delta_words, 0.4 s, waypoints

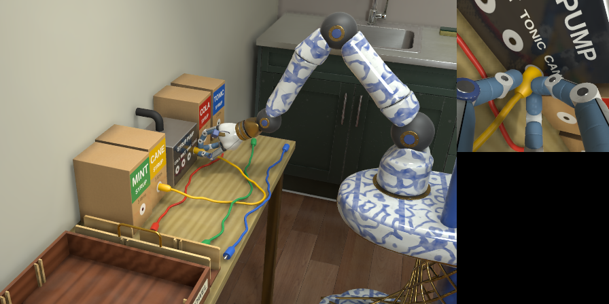R -63 777 1473, -79 54 29, 5 -42 90, 12, tips 0 -21 146, 6 3 144, -12 9 146. Camera 838, 1 47 88, 100 -2 0

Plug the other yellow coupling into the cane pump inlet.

R right 10 up 11 near 1 tipaway 0 open 10t500495500i507504501m493503500
